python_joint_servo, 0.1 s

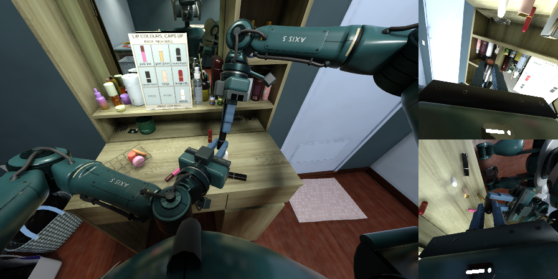R joints 114 29 -103 86 -44 94 148, 417 -91 983, -39 20 -90, -92 0 40, 18. L joints 74 20 -99 135 -15 -83 90, 394 -75 941, 83 -55 -10, 55 84 -2, 18. Torso joints 275. Base. Head -7 41. Camera 113 -10 1211, 75 -9 -66, -12 -99 0
right.servo_j([1.991, 0.513, -1.804, 1.497, -0.759, 1.649, 2.580])
right.gripper.move(0.018)
left.servo_j([1.284, 0.350, -1.721, 2.356, -0.262, -1.444, 1.563])
left.gripper.move(0.018)
torso.move(0.275)
base.move(0.000, 0.000, 0.000)
head.move(-0.119, 0.720)

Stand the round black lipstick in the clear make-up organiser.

right.servo_j([1.979, 0.512, -1.808, 1.509, -0.759, 1.635, 2.582])
right.gripper.move(0.000)
left.servo_j([1.288, 0.346, -1.711, 2.348, -0.283, -1.438, 1.566])
left.gripper.move(0.015)
